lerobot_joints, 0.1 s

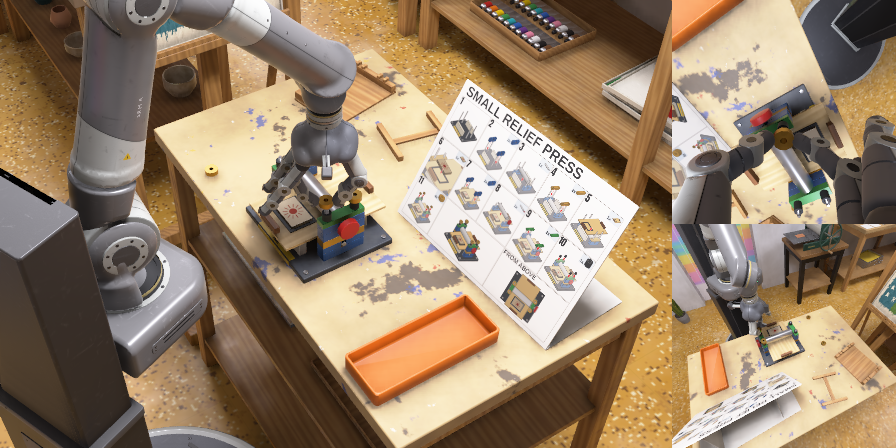R joints 25 8 7 129 -15 50 -155, 435 -118 168, 0 0 -100, -58 82 0, 21, tips 0 -24 175, 30 106 172, 0 21 177, -30 103 174. Torso joints 779. Base. Camera -530 -834 1305, 57 41 -71, 58 -81 0
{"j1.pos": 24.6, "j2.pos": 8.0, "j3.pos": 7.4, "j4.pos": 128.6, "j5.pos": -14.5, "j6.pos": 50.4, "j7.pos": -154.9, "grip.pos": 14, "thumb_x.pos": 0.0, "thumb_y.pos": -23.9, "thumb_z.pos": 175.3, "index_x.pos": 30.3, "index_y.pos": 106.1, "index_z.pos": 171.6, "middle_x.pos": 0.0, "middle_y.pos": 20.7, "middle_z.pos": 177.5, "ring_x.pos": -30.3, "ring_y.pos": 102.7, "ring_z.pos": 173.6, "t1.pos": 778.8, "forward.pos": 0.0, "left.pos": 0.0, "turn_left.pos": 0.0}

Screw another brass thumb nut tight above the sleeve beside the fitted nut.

{"j1.pos": 24.6, "j2.pos": 8.4, "j3.pos": 7.4, "j4.pos": 128.4, "j5.pos": -14.4, "j6.pos": 50.3, "j7.pos": -154.9, "grip.pos": 4, "thumb_x.pos": 0.0, "thumb_y.pos": -15.7, "thumb_z.pos": 172.6, "index_x.pos": 30.3, "index_y.pos": 108.2, "index_z.pos": 170.5, "middle_x.pos": 0.0, "middle_y.pos": 7.3, "middle_z.pos": 172.4, "ring_x.pos": -30.3, "ring_y.pos": 107.6, "ring_z.pos": 170.2, "t1.pos": 778.7, "forward.pos": 0.0, "left.pos": 0.0, "turn_left.pos": 0.0}
